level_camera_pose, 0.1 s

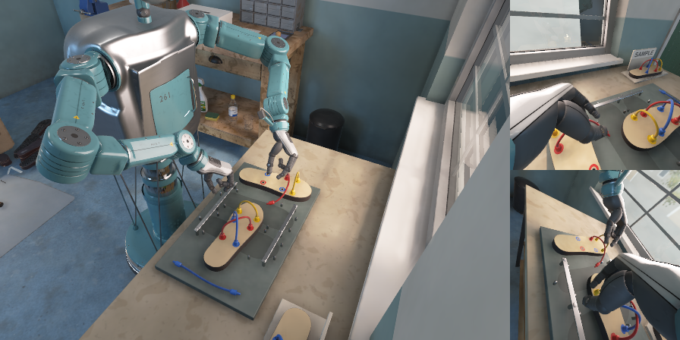R -85 710 726, 0 100 0, 98 0 22, 10, tips 15 29 124, 16 64 126, 6 44 74. L 87 690 784, -42 75 -50, -84 -12 53, 9, tips 15 -29 125, 15 -64 125, 6 -43 74. Base. Camera 817, 2 65 76, 100 -3 0
R479678431500600500598500522010t500500500i500500500m500500500 L522672446458575450416488553009t500500500i500500500m500500500 B500500500

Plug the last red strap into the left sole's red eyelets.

L523674444455582465428490569009
